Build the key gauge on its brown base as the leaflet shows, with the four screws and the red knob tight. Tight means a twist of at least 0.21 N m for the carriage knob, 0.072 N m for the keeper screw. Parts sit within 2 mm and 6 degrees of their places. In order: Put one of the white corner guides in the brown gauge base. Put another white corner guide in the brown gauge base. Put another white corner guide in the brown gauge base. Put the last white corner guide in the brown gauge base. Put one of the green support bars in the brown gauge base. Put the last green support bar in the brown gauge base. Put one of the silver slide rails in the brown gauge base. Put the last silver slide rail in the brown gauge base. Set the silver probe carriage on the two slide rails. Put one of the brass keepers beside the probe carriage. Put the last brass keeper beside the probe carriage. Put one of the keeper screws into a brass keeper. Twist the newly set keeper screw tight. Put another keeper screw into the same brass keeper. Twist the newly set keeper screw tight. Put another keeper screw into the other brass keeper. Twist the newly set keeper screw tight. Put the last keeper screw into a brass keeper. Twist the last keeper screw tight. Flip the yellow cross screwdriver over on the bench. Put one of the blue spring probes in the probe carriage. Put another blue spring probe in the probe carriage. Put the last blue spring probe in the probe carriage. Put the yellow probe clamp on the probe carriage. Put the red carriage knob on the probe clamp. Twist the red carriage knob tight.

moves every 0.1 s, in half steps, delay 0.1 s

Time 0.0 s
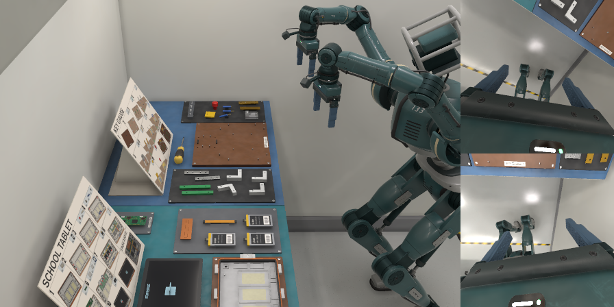C532 R574710735500600500475500597110e630673782 L577709634500600500473500596110e643668601

hold
R500498500 L500498500
R500490500e500490500 L500490500e500490500
R500478500e500478500 L500478500e500478500
R500468500e500468500 L500468500e500466500
R500460500e500460500 L500460500e500460500
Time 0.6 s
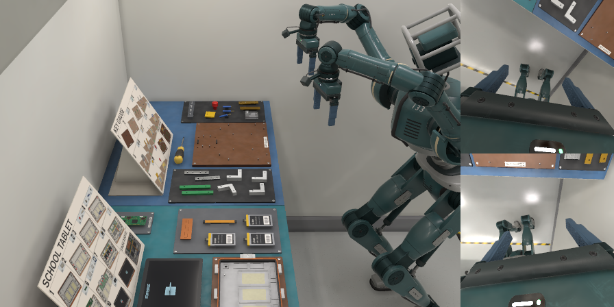C532 R574707735500600500475500597110e630671782 L577707634500600500473500596110e643666601

R500452500e500456498 L500452500e500456502
R500448500e500454496 L500448500e500456504
R500452500e500456498 L500452500e500458502
R500458500e500458500 L500458500e500458500
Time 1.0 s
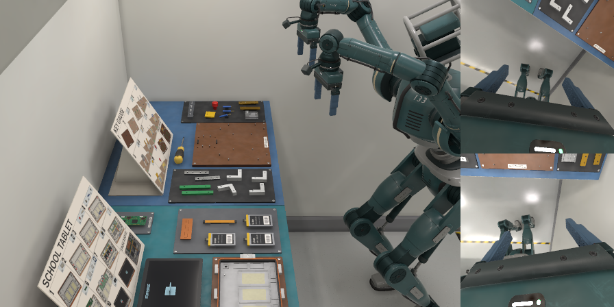C532 R574697735500600500475500597110e630662782 L577697634500600500473500596110e643657601

R500460500e500458500 L500460500e500460498
R500458500e500458500 L500456500e500458500
R500460500e500460500 L500460500e500458500
R500458500e500458500 L500460500e500458500
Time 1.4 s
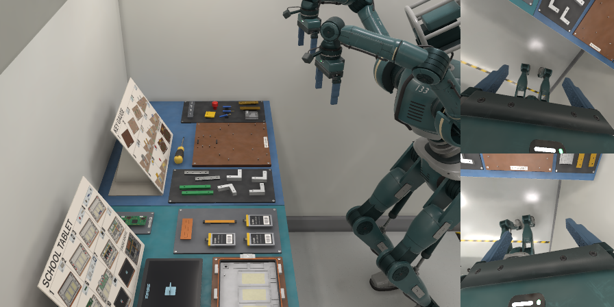C532 R574688735500600500475500597110e630653782 L577688634500600500473500596110e643649601

R500460500e500458500 L500460500e500458500
R500458500e500458500 L500456500e500458500
R500460500e500460502 L500458500e500458500
R500458500e500458500 L500458500e500458500
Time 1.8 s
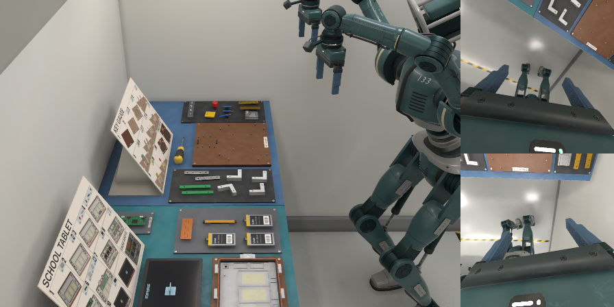C532 R574679735500600500475500597110e630644782 L577679634500600500473500596110e643640601

R500458500e500458500 L500460500e500460500
R500460500e500458500 L500460500e500460498
R500458500e500458500 L500458500e500458500
R500458500e500458500 L500460500e500458500
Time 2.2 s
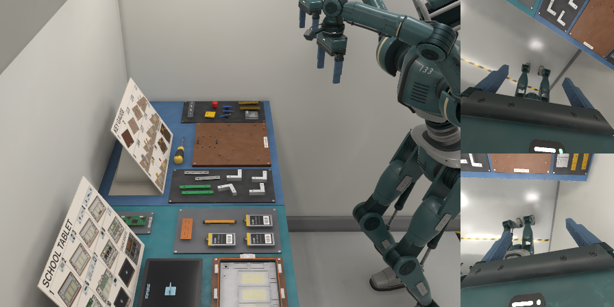C532 R574670735500600500475500597110e630635782 L577670634500600500473500596110e643631601

R500456500e500458500 L500458500e500458500
R500460500e500460500 L500460500e500458500
R500462500e500460502 L500460500e500460500
R500462500e500460502 L500460500e500458500
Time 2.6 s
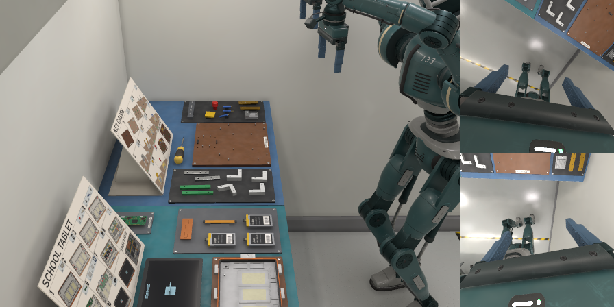C532 R574661735500600500475500597110e630626782 L577661634500600500473500596110e643622601

R500464500e500460502 L500464500e500460498
R500470500e500462504 L500472500e500460496
R500482500e500476504 L500482500e500474496
R500492500 L500492500
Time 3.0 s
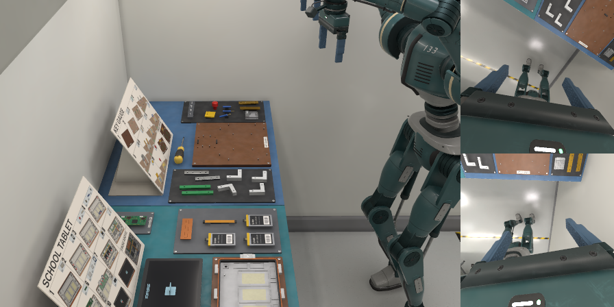C532 R574654735500600500475500597110e630618782 L577654634500600500473500596110e643613601

hold
hold
hold
hold
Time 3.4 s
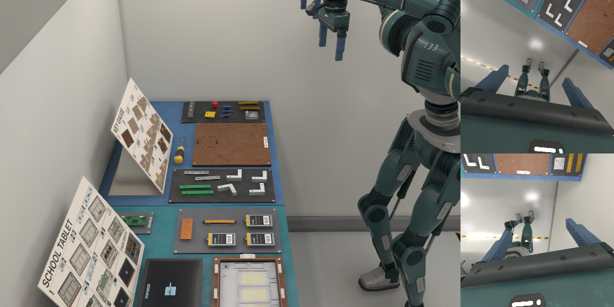C532 R574653735500600500475500597110e630617782 L577653634500600500473500596110e643612601

L507500491
L516500477
L532498453
L546498434
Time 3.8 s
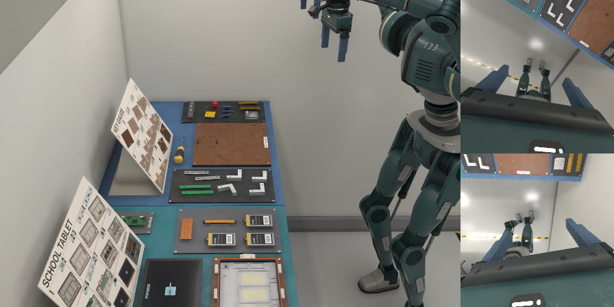C532 R574653735500600500475500597110e630617782 L579653631500600500474500596110e644612598

L557498421e562494431
L562498415e568498432
L564498413e568506432
L564500411e570514432
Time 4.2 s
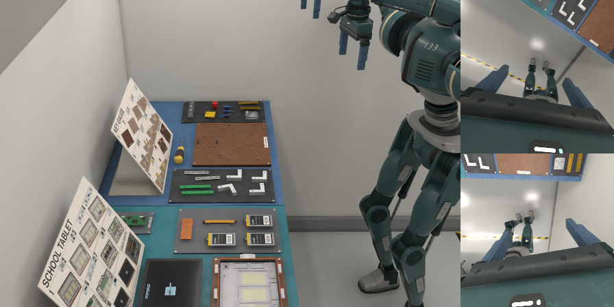C532 R574653735500600500475500597110e630617782 L592653614500600501473499596110e657611584

L564500413e568520438
L564500411e564534435
L564498413e556546437
L562498411e557546443
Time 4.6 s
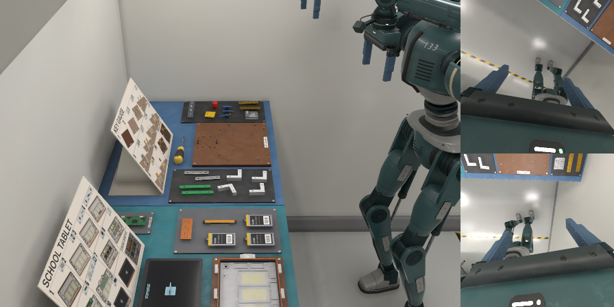C532 R574653735500600500475500597110e630617782 L605653595500600501474499596110e671616570

L562498411e560542453
L562500415e554548457
L559500419e544554460
L553498426e541542471
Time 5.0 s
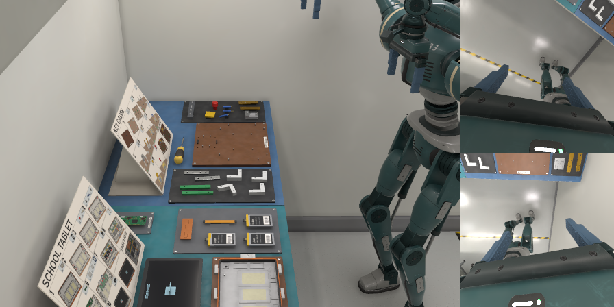C532 R574653735500600500475500597110e630617782 L619653577500600501474499596110e684626558

L539498445e535520487
L523498468e526502498
L509498487
L502498496
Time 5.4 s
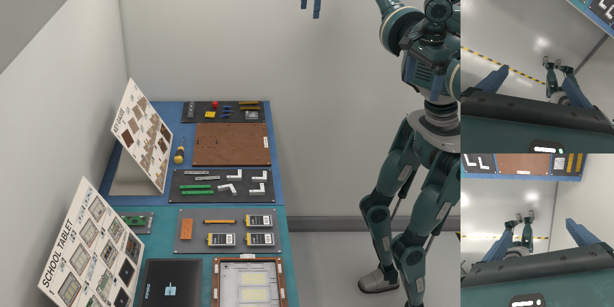C532 R574653735500600500475500597110e630617782 L626653567500600501474499596110e691632555

L500500498
hold
hold
hold
R500500498496504500500
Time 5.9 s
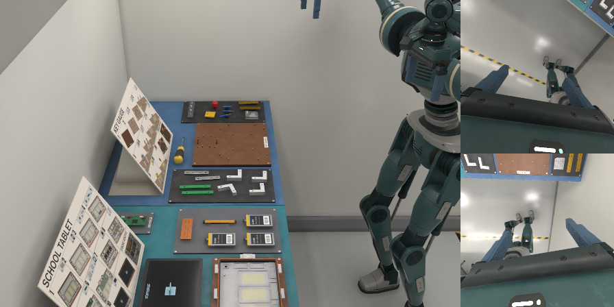C532 R574653735500600500475500597110e630617782 L626653566500600501474499596110e692632555

R502500496492508501500
R503498494486510503500
R505498492482514502500e513510517
R505496490478518500500e517510518
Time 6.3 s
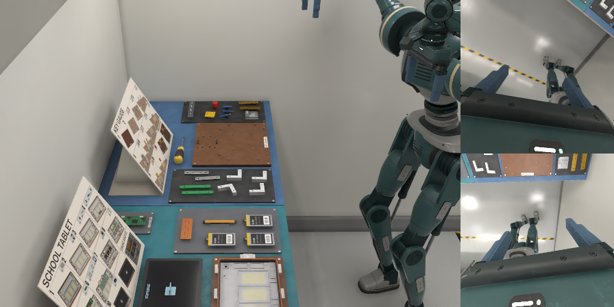C532 R575653734498600492481507598110e631618784 L626653566500600501474500596110e692632555

R505494486472522500500e518514522
R504490482466524499500e520520528
R506488480462528497500e519526532
R508484477458530494500e521530534
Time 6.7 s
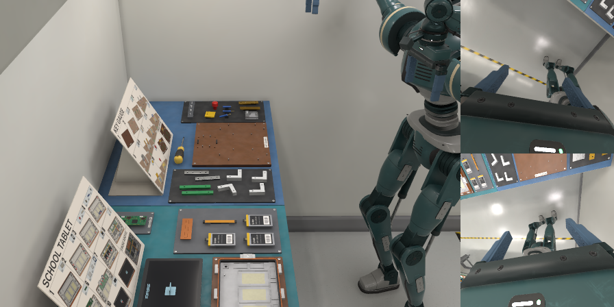C532 R576651731496596472497528596110e635621789 L626653566500600501474500596110e692632555

R508478473453532492500e523536536
R507470470445536487500e521542536
R507462468440536479500e519548538
R509454469436536472500e517552536
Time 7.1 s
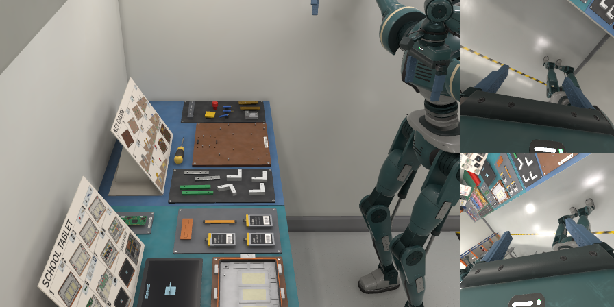C532 R577646725492580440523560577110e639628796 L626653566500600501474499596110e692632555

R509446471431534466500e515558533
R506438472425532457500e511564531
R504430478422528447500e503568528
R500500502498502498500
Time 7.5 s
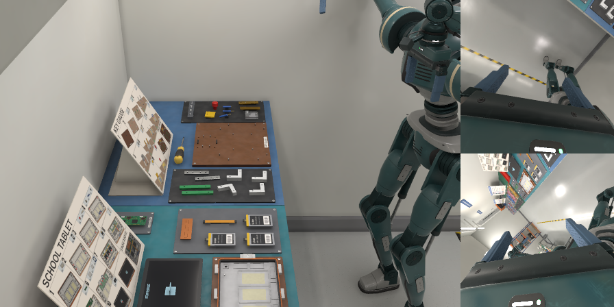C532 R579639721491558419544575549110e642637802 L626653566500600501474499596110e692632555

R500498500
R500500500500500500500
R500500502
hold
